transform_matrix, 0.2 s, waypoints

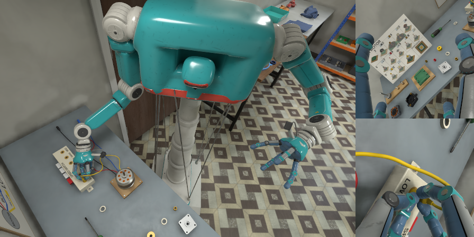R 332 -441 46, 66 10 -74, 59 -68 44, 1, tips 0 -1 120, 12 0 121, 0 14 121, -6 0 122. L 348 256 378, 54 -75 -37, -77 -63 15, 126, tips 0 73 123, 73 0 123, 0 -73 123, -73 0 123. Base. Camera 650 -57 896, -66 1 -76, -9 99 8
right matrix: 0.456 0.595 0.662 0.332 0.729 -0.676 0.105 -0.441 0.510 0.435 -0.742 0.046; gripper: 0.001; thumb: 0.000 -0.001 0.120; index: 0.012 0.000 0.121; middle: 0.000 0.014 0.121; ring: -0.006 0.000 0.122
left matrix: 0.341 -0.766 0.545 0.348 -0.204 -0.626 -0.753 0.256 0.918 0.146 -0.370 0.378; gripper: 0.126; thumb: 0.000 0.073 0.123; index: 0.073 0.000 0.123; middle: 0.000 -0.073 0.123; ring: -0.073 0.000 0.123
base: 0.000 0.000 0.000

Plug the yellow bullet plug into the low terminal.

right matrix: 0.454 0.593 0.665 0.333 0.730 -0.676 0.104 -0.440 0.511 0.438 -0.740 0.046; gripper: 0.000; thumb: 0.000 -0.007 0.119; index: 0.006 0.000 0.117; middle: 0.000 0.007 0.117; ring: -0.003 0.000 0.116
